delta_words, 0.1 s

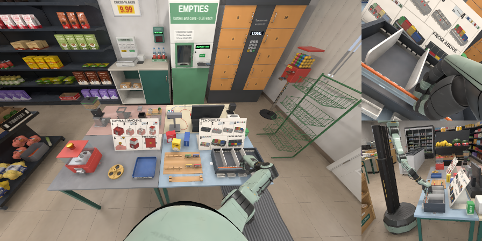R 479 896 436, 1 100 4, 1 -4 100, 0, tips 19 47 149, 31 64 150, 8 66 150, -13 52 67. Base. Head 6 43. Camera 975, 0 68 73, 100 0 0

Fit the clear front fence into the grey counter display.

R down 3 tipaway 0t501515495i498492497m500492496r500500500 B500500500 E500501
